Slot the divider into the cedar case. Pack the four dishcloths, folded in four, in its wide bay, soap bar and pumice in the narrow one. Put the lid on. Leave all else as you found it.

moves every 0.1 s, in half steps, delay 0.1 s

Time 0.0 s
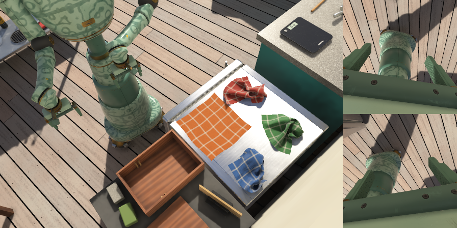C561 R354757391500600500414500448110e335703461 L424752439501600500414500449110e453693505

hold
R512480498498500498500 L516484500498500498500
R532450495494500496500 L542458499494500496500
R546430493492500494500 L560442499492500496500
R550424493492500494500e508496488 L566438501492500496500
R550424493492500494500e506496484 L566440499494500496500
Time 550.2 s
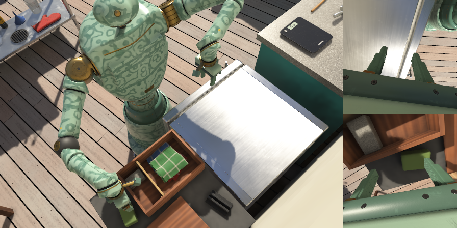C561 R424766303500600501552501414094e372732349 L515743426500600499437501577050e547676490

R495520446498508500500
R497534466498506500500
R500548486
R500554496
R500550498
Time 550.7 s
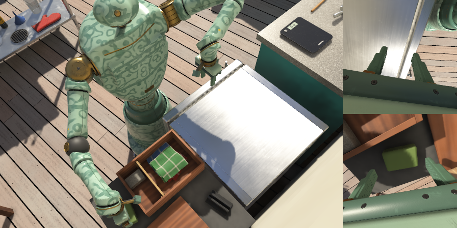C561 R423775293500600501546501411099e381734349 L515743426500600499437501577050e547676490

R500532498
hold
hold
hold
R498502502
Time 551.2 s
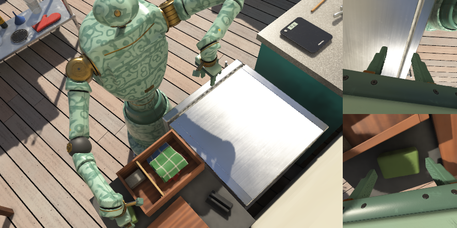C561 R423782292500600500546500411099e382737350 L515742426500600499437501577050e547676490

R498506502
R498508502498502500500
R500510504
R500510504
R500510504
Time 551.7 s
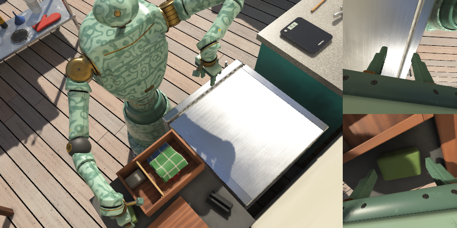C561 R423784292500600499546500411099e381739351 L515743426500600499437500577050e547676490

R498510502
R498510500
R500510500
R500512502
R500512502
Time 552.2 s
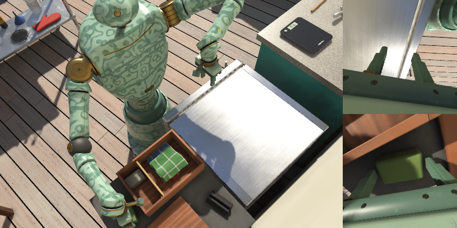C561 R423787293500600500546500411099e381740351 L515743426500600499437500577050e547676490

R498510500
R498510500
R500510502
R500506502
hold
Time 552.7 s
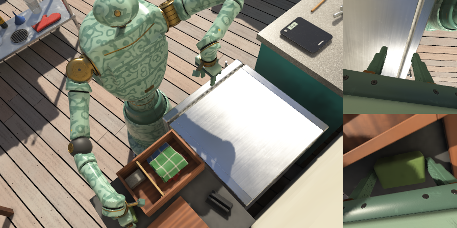C561 R423790293500600500546500411099e381741352 L515743426500600499437500577050e547676490

hold
R500498500500500500496
hold
R500498500500500500496
hold
R498500502500500500496
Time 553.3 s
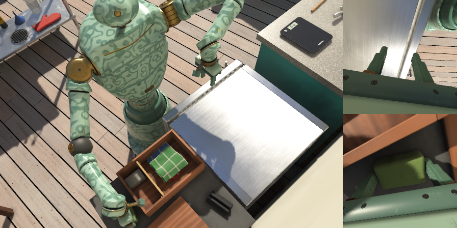C561 R423790293500600500546500411092e381741352 L515743426500600499437500577050e547676490

hold
R498500500500500500496
R500498500
R500498500500500500496
hold
hold
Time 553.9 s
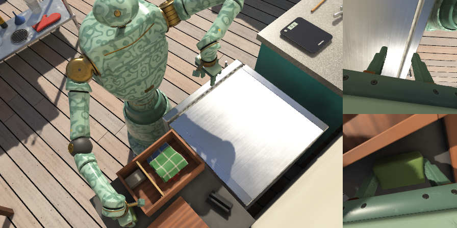C561 R423790293500600500546500411085e381741352 L515743426500600499437500577050e547676490

hold
R500478500
R500458500
R498448500
R498446500500498498500
R502440502
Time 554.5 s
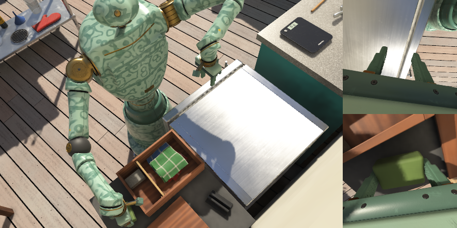C561 R422782292500600500546500411085e380739351 L515743426500600499437500577050e547676490

R504434506502496500500
R504430508
R508434510500496500500
R520454522500494500500
R535476537500490500500
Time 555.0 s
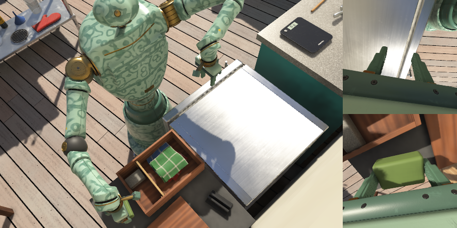C561 R424765294500600500549500413085e380731348 L515743426500600499437500577050e547676490

R543486545500488500500
R545490547500488500500
R543498545502488500500e506496498
R543508545502488500500e508500500
R543510545500488500500
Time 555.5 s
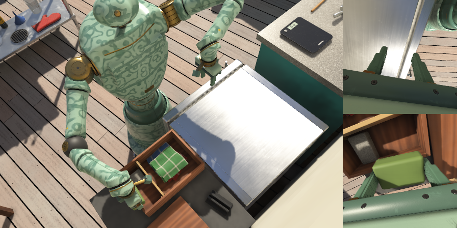C561 R435764306500600500558500419085e381730348 L515743426500600499437500577050e547676490

R541510543500490498500
R525506528500494498500
R508502510
hold
hold
